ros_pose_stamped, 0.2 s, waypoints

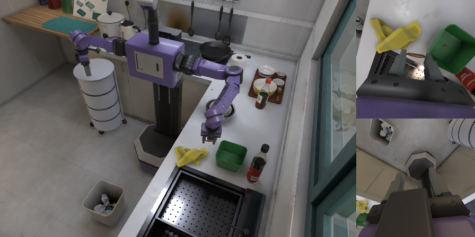R 331 -310 1076, 0 0 -100, -71 -71 0, 60. L 439 518 963, -15 -6 -99, -32 95 -1, 41. Base. Camera 1227 692 1899, -65 -29 -70, -42 91 2
right_pose: {position: {x: 0.3308, y: -0.3097, z: 1.0764}, orientation: {x: -0.924, y: 0.382, z: -0.001, w: 0.001}}
right_gripper: {position: 0.0596}
left_pose: {position: {x: 0.4392, y: 0.5176, z: 0.9627}, orientation: {x: 0.164, y: -0.983, z: 0.020, w: 0.077}}
left_gripper: {position: 0.0411}
base: {forward: 0.0000, left: 0.0000, turn_left: 0.000}

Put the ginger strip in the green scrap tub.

right_pose: {position: {x: 0.3305, y: -0.3097, z: 1.0765}, orientation: {x: -0.924, y: 0.382, z: -0.001, w: 0.000}}
left_pose: {position: {x: 0.4090, y: 0.5867, z: 0.9443}, orientation: {x: 0.069, y: -0.988, z: 0.010, w: 0.135}}
left_gripper: {position: 0.0374}
base: {forward: 0.0001, left: 0.0000, turn_left: 0.000}
